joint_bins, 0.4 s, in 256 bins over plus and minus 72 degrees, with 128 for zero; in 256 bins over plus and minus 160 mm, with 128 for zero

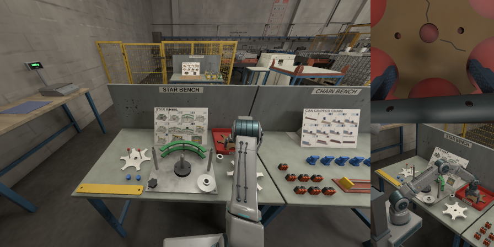R joints 19 55 -11 71 18 44 -30, 686 -272 6, 21 -2 -98, -10 -99 0, 110. Torso joints 519. Base. Camera 12 144 688, 83 -6 -56, -7 -100 0

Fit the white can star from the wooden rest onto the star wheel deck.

128 122 127 128 126 134 129 255 128 128 128 128
